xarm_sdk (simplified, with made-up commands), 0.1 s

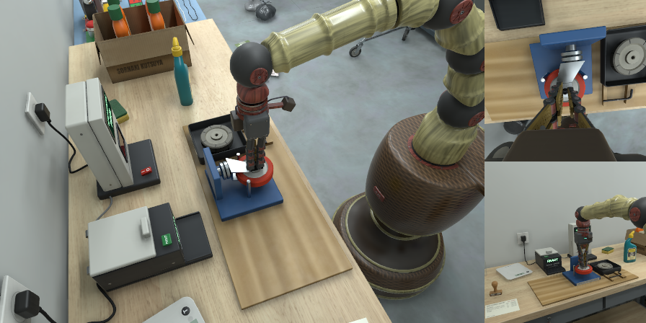R 701 0 114, -1 0 -100, -8 -100 0, 10. Camera 890 508 754, -19 -61 -77, -94 33 -3
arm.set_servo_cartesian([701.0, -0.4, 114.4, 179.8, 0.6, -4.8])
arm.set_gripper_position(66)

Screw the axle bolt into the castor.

arm.set_servo_cartesian([701.0, 0.9, 115.9, 179.9, 0.4, -33.8])
arm.set_gripper_position(52)
